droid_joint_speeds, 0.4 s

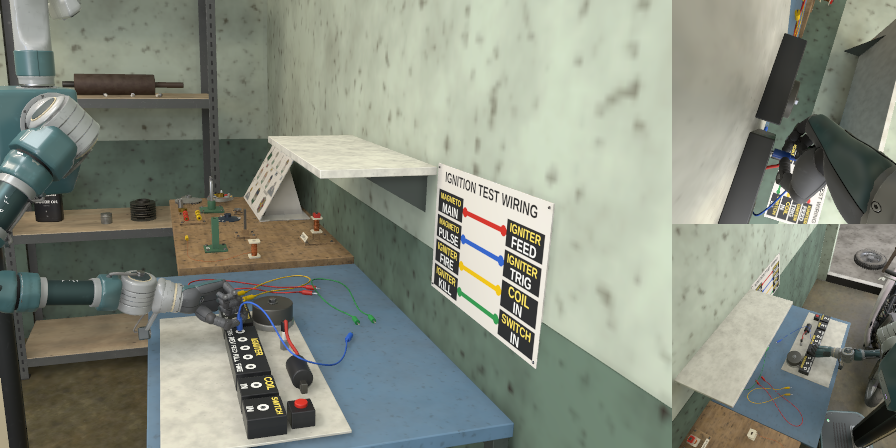R joints -48 15 13 124 -62 -18 13, 325 -371 64, 50 -79 -36, 86 50 10, 0, tips 15 37 105, 19 57 108, 7 45 63, -10 43 56, -22 42 51. Torso joints 755. Base. Camera -232 -1448 584, 57 78 -25, 81 -59 2

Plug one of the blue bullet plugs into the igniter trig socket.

[0.02, -0.08, 0.03, -0.07, -0.13, 0.10, 0.09, 1.00, 0.000, 0.003, -0.003, 0.001, -0.002, -0.003, 0.000, 0.000, 0.000, 0.000, 0.000, 0.000, 0.000, 0.000, 0.000, -0.002, 0.000, 0.000, 0.000]
